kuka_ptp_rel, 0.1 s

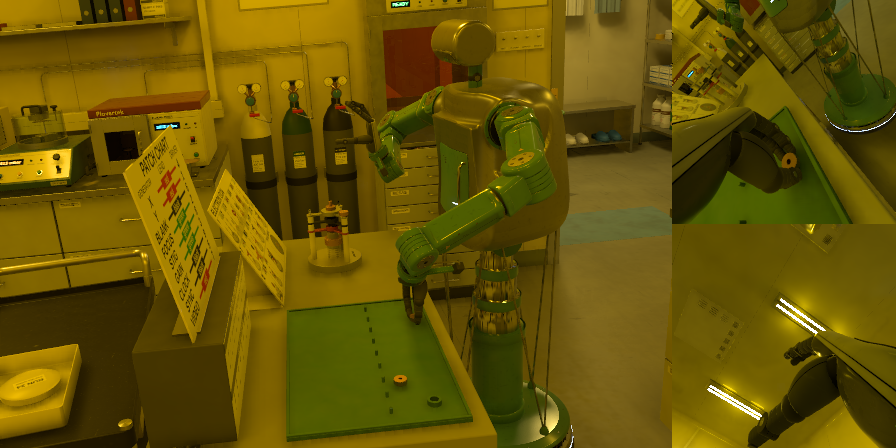R joints 41 70 -82 139 -105 -93 111, 377 -251 347, 93 0 36, -36 0 93, 96, tips 15 -12 123, 21 106 124, 4 106 125. L joints 79 71 -96 72 130 -74 -108, 411 440 24, 0 0 -100, 9 100 0, 18, tips 15 -29 124, 24 -61 125, 6 -63 125. Torso joints 329. Base. Camera 850 1747 702, -20 -93 -31, -97 23 -8

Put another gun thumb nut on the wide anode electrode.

L: PTP_REL {A1 0.85, A2 0.46, A3 0.38, A4 0.96, A5 -0.45, A6 -0.62, A7 1.17}
L: GRIP(2.5)
L: SET_thumb({thumb_x 0.1, thumb_y 1.9, thumb_z 0.7})
